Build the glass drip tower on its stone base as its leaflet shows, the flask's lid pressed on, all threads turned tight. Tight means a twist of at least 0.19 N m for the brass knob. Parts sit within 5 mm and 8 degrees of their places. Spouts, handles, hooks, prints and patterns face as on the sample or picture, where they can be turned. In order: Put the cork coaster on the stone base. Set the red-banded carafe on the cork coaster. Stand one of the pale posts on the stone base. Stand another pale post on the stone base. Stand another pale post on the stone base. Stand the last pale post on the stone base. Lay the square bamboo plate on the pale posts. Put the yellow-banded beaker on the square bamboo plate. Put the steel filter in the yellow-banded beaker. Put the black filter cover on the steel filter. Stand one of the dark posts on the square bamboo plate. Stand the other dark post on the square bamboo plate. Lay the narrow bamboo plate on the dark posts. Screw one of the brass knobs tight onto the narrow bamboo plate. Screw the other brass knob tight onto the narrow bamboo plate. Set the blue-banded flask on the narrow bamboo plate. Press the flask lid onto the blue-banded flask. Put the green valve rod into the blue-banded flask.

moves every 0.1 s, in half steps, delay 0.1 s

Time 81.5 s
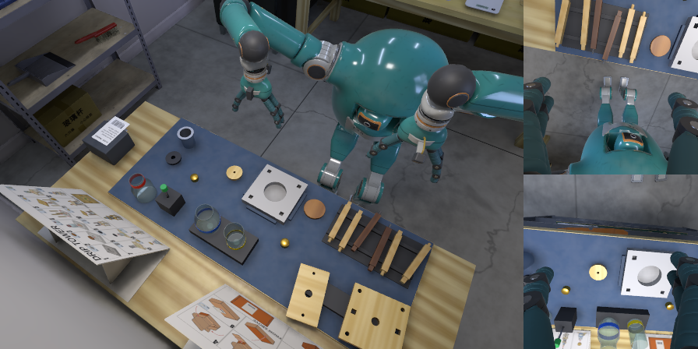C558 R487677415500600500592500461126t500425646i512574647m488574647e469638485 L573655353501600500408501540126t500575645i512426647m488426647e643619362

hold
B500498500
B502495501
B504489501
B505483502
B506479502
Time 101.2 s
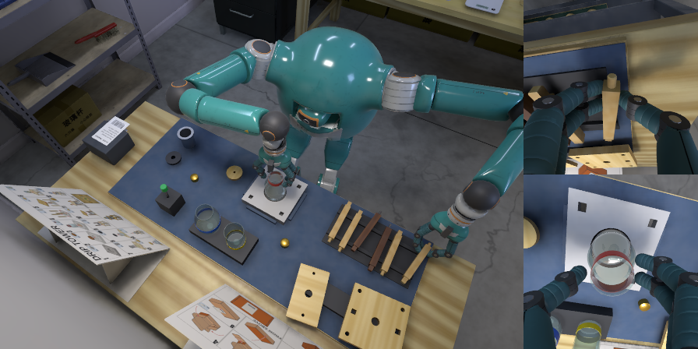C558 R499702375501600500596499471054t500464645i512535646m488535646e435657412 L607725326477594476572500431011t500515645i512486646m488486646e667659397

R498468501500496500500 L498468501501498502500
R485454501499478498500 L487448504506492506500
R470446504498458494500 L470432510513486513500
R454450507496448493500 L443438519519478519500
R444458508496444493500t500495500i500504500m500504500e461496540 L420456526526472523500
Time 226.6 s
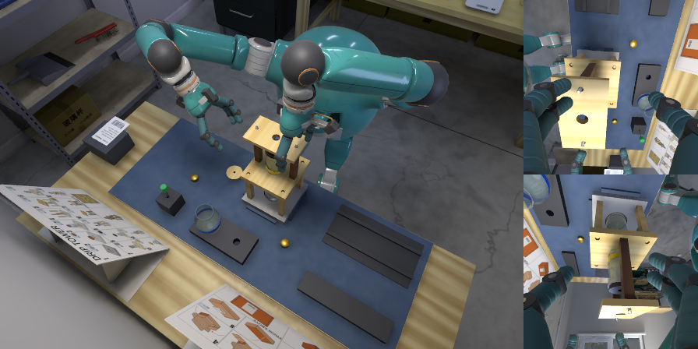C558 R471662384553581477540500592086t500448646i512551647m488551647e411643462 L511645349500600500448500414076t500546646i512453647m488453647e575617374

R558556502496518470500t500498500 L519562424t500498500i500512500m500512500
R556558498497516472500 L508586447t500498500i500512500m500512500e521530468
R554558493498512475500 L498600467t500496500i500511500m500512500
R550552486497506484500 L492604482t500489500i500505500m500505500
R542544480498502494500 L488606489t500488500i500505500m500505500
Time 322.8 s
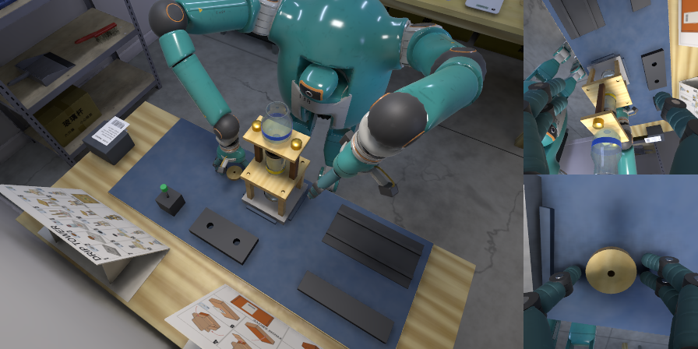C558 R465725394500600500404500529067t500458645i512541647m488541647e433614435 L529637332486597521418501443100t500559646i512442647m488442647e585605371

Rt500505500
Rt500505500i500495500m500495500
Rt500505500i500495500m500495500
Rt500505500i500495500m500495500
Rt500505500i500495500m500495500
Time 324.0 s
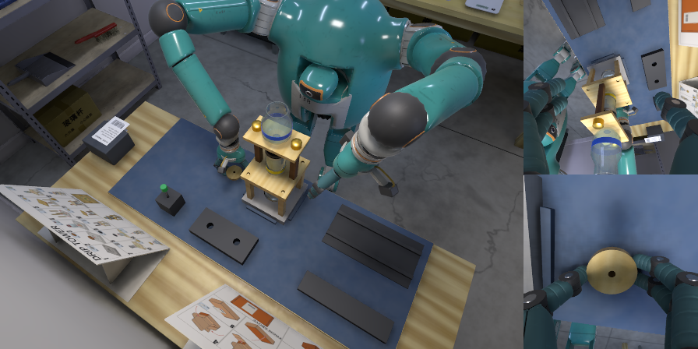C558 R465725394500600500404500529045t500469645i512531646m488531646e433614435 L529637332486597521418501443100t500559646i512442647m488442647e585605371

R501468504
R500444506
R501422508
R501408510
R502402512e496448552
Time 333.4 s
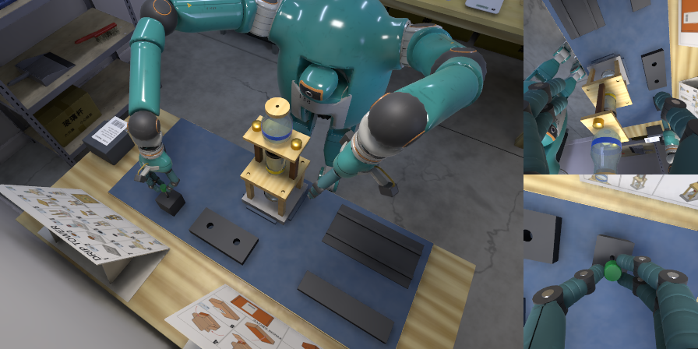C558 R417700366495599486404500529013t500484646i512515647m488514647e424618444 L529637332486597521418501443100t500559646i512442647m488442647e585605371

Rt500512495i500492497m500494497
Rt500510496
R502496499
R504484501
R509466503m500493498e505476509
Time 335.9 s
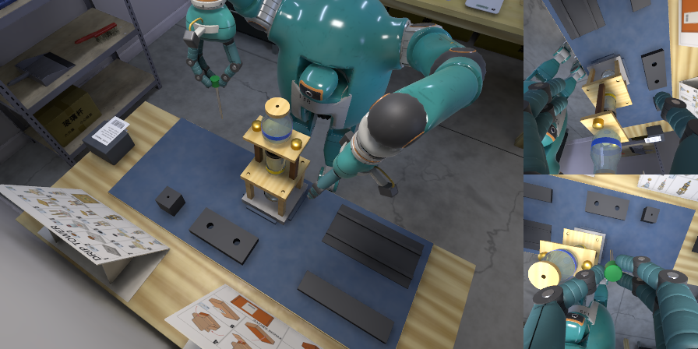C558 R473604377496599486404500529010t500486645i512513646m488513646e456576449 L529637332486597521418501443100t500559646i512442647m488442647e585605371

R590444498e574480474
R595462494e574486474
R587488490501500497500e561494476
R572506489
R539510491
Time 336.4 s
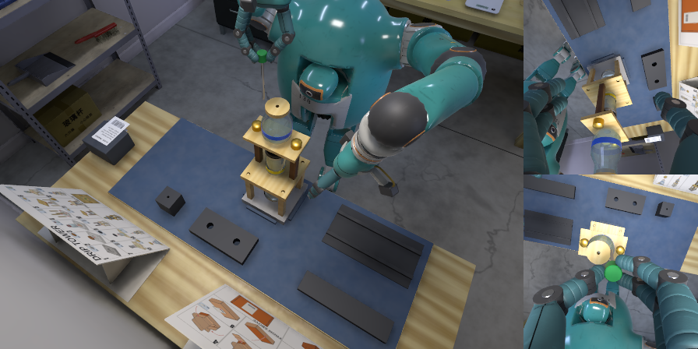C558 R497594376497599487404501529010t500486645i512513646m488513646e474573443 L529637332486597521418501443100t500559646i512442647m488442647e585605371

hold
hold
hold
R502504499504500501500
R504506499509500501500
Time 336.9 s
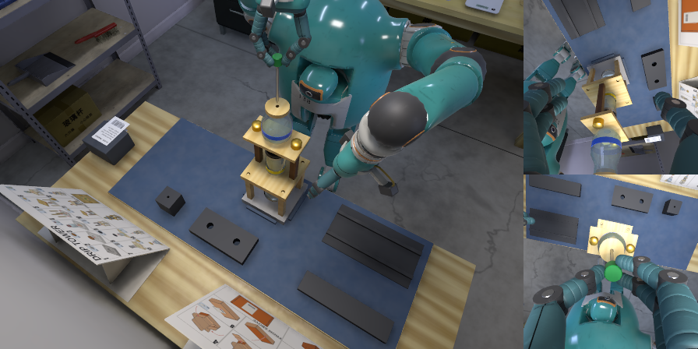C558 R500595375497599487404501529010t500486645i512513646m488513646e475573442 L529637332486597521418501443100t500559646i512442647m488442647e585605371

R502512499
R500514500503500501500
R499510503
hold
hold
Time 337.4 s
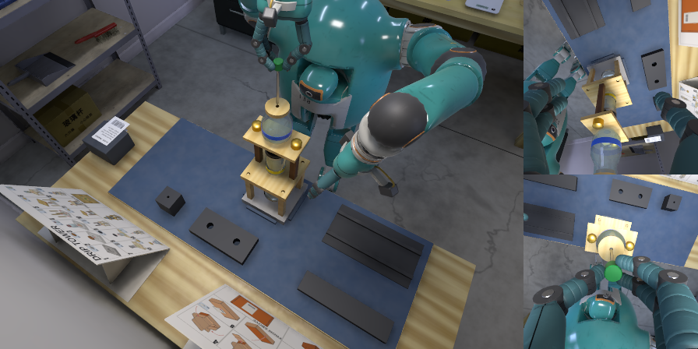C558 R501598376496600491404499529010t500486645i512513646m488513646e475574441 L529637332486597521418501443100t500559646i512442647m488442647e585605371

hold
R501502497
R501504496
R501510497
R500514500
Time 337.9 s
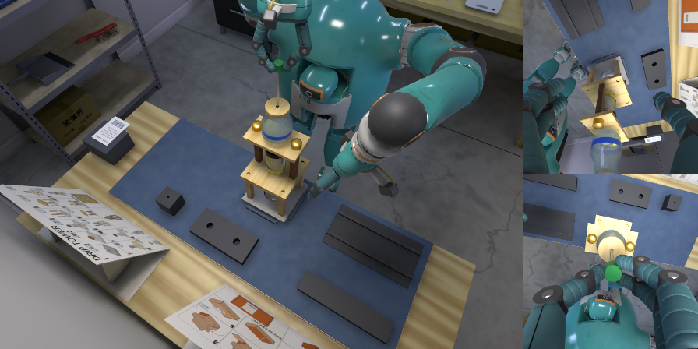C558 R501599375496599491404499529010t500486645i512513646m488513646e475574440 L529637332486597521418501443100t500559646i512442647m488442647e585605371

R500510500
R500504500
hold
hold
R500524500496500501500
R501546502492500502500
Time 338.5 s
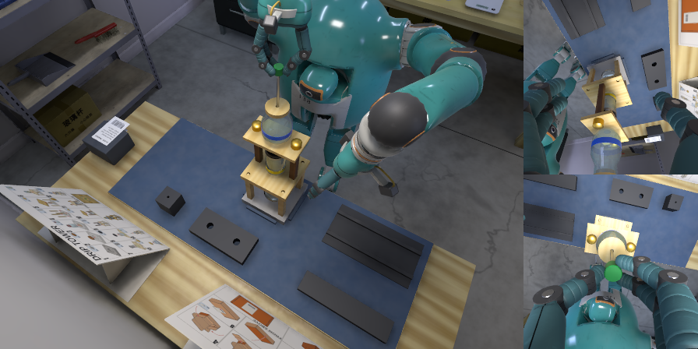C558 R501601375496599490404499529010t500486645i512513646m488513646e473574442 L529637332486597521418501443100t500559646i512442647m488442647e585605371

R499554503492500502500
R499552504494498502500e472498518
R501554504494498502500e476498518
R501550502492500502500
R500544500494500502500
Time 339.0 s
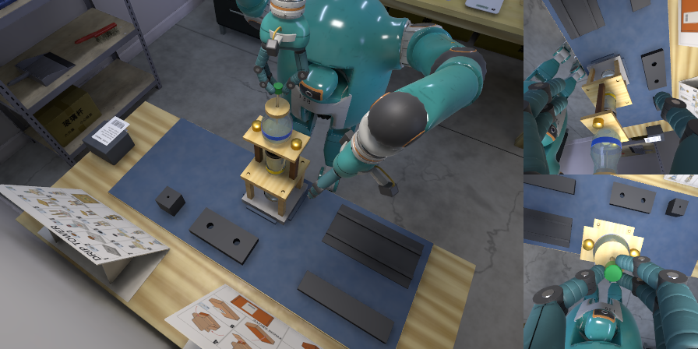C558 R501616376493598484404498528010t500486645i512513646m488513646e465574446 L529637332486597521418501443100t500559646i512442647m488442647e585605371

R501534502496500499500
R501526502496500499500
R500518500
R500508500
hold
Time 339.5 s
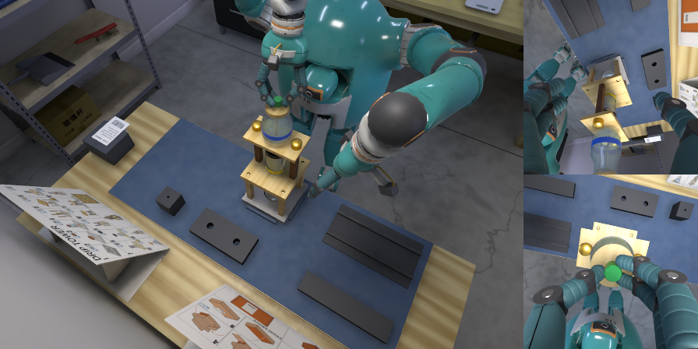C558 R501623376493598480404499528009t500486645i512513646m488513646e462574447 L529636332486597521418501443100t500559646i512442647m488442647e585605371

R499508498
hold
R500504500
R499492498
R499474498
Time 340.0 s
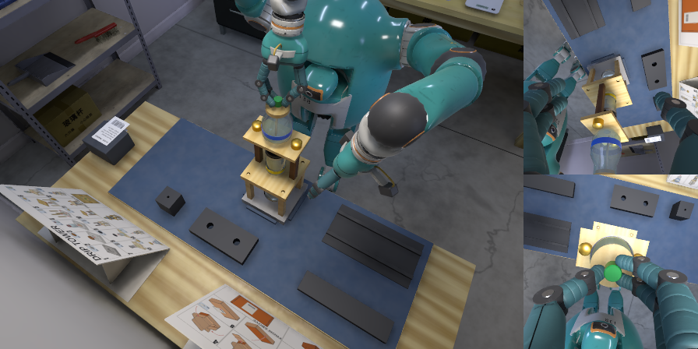C558 R501622376493598481404499528009t500486645i512513646m488513646e462575447 L529637332486597521418501443100t500559646i512442647m488442647e585605371

R502462499
R503460501e504500494
R501460502e504502492
R499462498
R499464498
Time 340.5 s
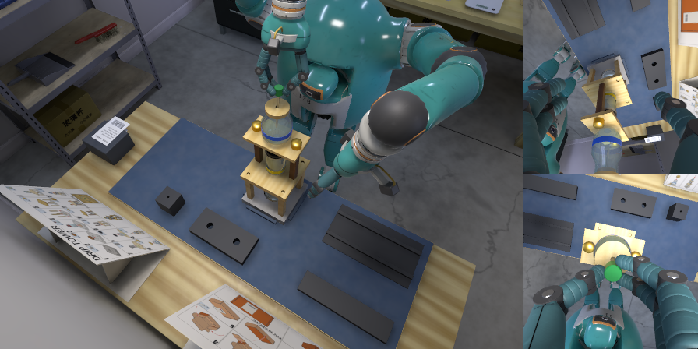C558 R501612376493598480404499528010t500486645i512513646m488513646e464574446 L529637332486597521418500443100t500559646i512442647m488442647e585605371

R500460500
R500462500
R500464500
R500462500
R500464500
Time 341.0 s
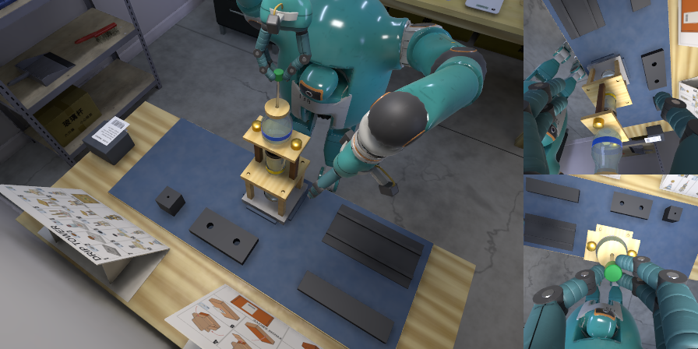C558 R501602376493598481404499528010t500486645i512513647m488513646e469573445 L529637332486597521418501443100t500559646i512442647m488442647e585605371

R500480500499502503500
R500494500
R499500498500500500500
hold
hold
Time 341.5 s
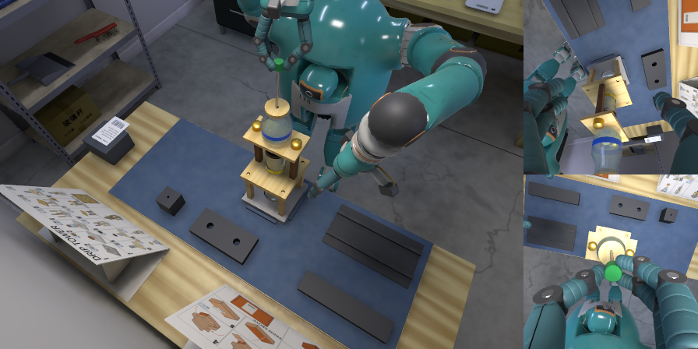C558 R501598376492598480404498529010t500486645i512513647m488513646e470573445 L529637332486597521418501443100t500559646i512442647m488442647e585605371

R499498498506500498500
R499496496510500497500
R500496494512500498500
R498496494512500498500
R499500498
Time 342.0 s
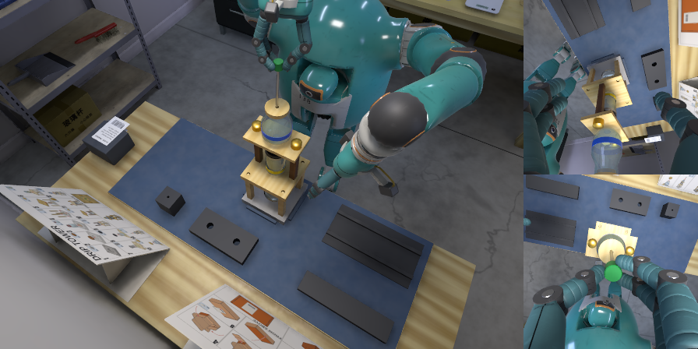C558 R501597375494599487404498528010t500486645i512513647m488513646e474575440 L529637332486597521418501443100t500559646i512442647m488442647e585605371

R500502500
hold
hold
hold
R500504500
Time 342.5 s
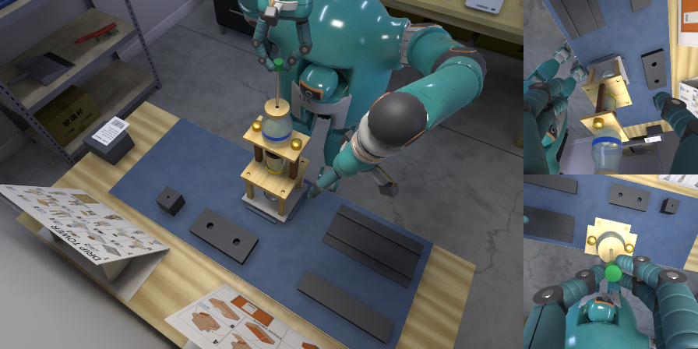C558 R501597375494599489404498528010t500486645i512513647m488513646e474575440 L529637332486597521418501443100t500559646i512442647m488442647e585605371

R501506502
R499512503
R501516502
R500512500
R500504500
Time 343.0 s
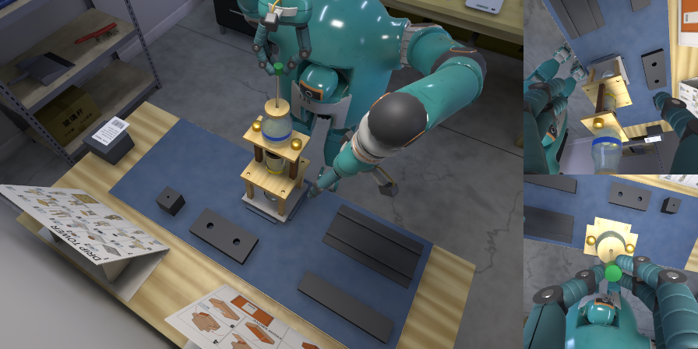C558 R501600375494599489404498528010t500486645i512513647m488513646e472575440 L529637332486597521418501443100t500559646i512442647m488442647e585605371

hold
hold
R500522500e490498508
R500544500e478500511
R500552500
R499552498
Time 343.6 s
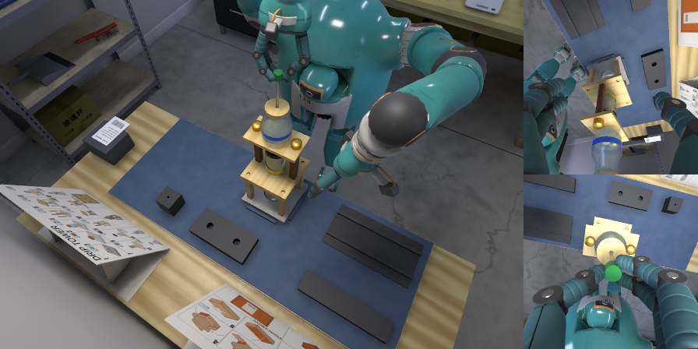C558 R501607375494599489404498528010t500486645i512513647m488513646e468575442 L529637332486597521418501443100t500559646i512442647m488442647e585605371

R499550498
R500548500
R500542500
R500532500
R500524500
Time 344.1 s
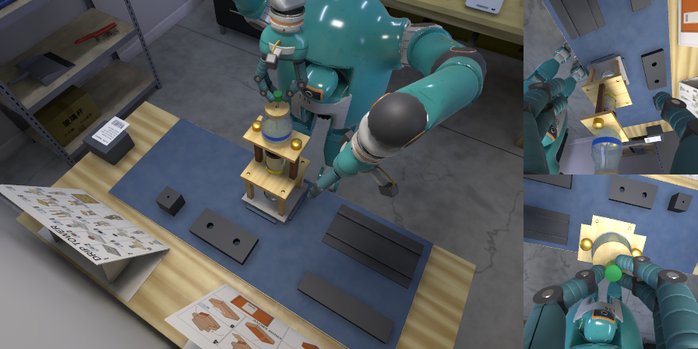C558 R501620375494599489404498529010t500486645i512513647m488513646e463578441 L529637332486597521418501443100t500559646i512442647m488442647e585605371

R500516500
R500508500
hold
hold
hold
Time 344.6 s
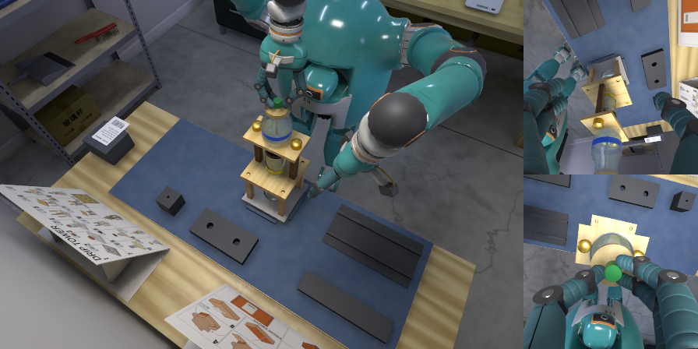C558 R501623375494599489404498529010t500486645i512513647m488513646e462578441 L529637332486597521418501443100t500559646i512442647m488442647e585605371

Rt500507498i500494498m500494498
Rt500501500i500499500m500499500
Rt500499500i500501500m500501500
Rt500498500i500503500m500503500
Rt500497500i500504500m500504500
Rt500494500i500507500m500507500
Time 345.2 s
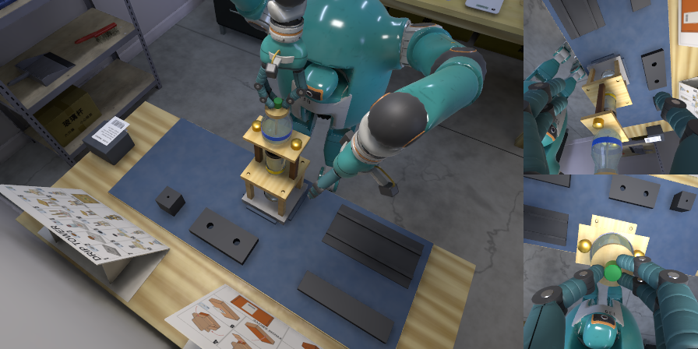C558 R501623375494599489404498529014t500484646i512515647m488515646e462578441 L529637332486597521418501443100t500559646i512442647m488442647e585605371

Rt500493500i500507500m500507500
hold
Ri500502500
hold
R500496500
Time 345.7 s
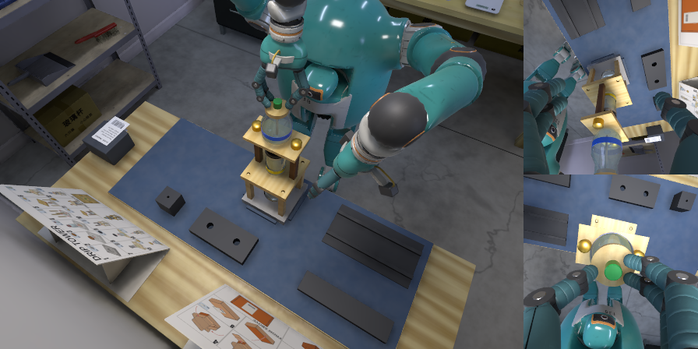C558 R501623375494599489404498529028t500477646i512522647m488522647e462578441 L529637332486597521418501443100t500559646i512442647m488442647e585605371

R500484500
R497468505
R490452516e506486517
R479448532e493482532
R466460555e468484550
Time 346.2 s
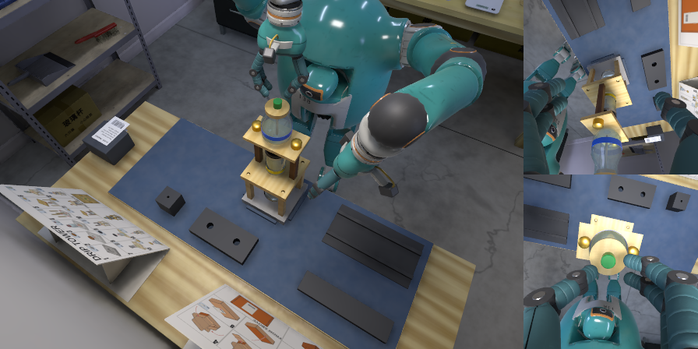C558 R499613378494599489404498529028t500477646i512522647m488522647e463576445 L529637332486597521418501443100t500559646i512442647m488442647e585605371

R454476572e448490561
R450492578e440498566
R454510572502500499500e442506561
R469526552e454510547
R482534529502500499500
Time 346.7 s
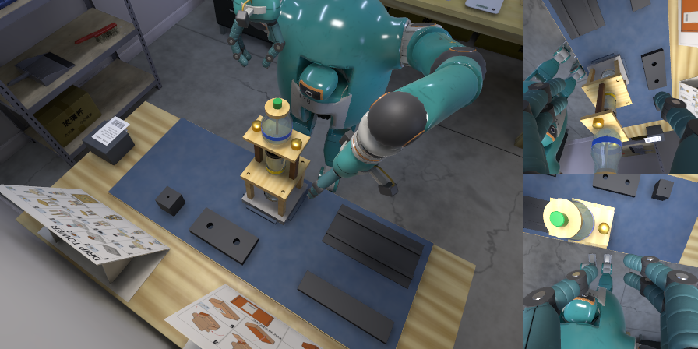C558 R487613397495599489404498529028t500477646i512522647m488522647e448576461 L529637332486597521418501443100t500559646i512442647m488442647e585605371

R494518513
hold
hold
hold
hold
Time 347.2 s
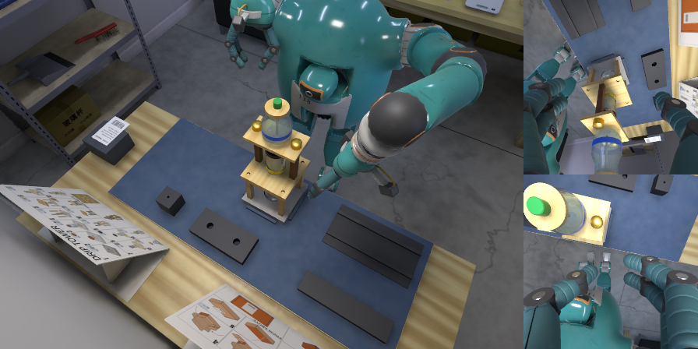C558 R486616399495599489404498528028t500477646i512522647m488522647e446576462 L529637332486597521418501443100t500559646i512442647m488442647e585605371

hold
hold
hold
hold
hold
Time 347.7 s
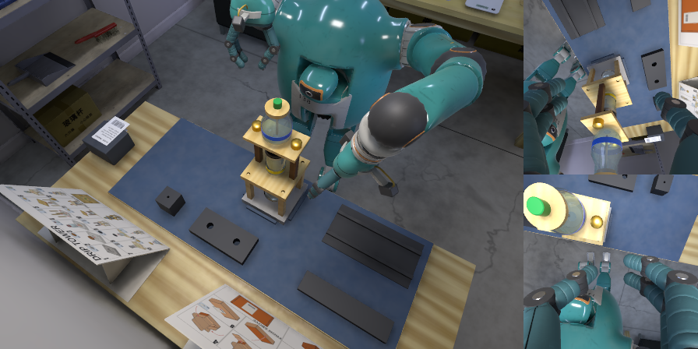C558 R486616399495599489404498528028t500477646i512522647m488522647e446576462 L529637332486597521418501443100t500559646i512442647m488442647e585605371

done
